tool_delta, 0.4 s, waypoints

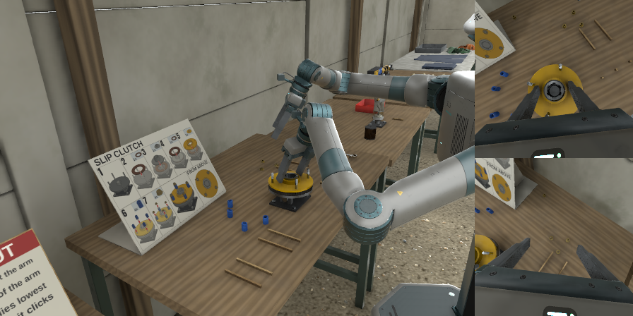R 127 457 1346, -48 88 6, 13 0 99, 122. L 148 529 1083, -24 90 37, 84 1 54, 75. Base. Camera 628, -2 39 92, 100 5 0

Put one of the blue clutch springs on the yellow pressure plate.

R500500499 L524486445506500490492 B500499501
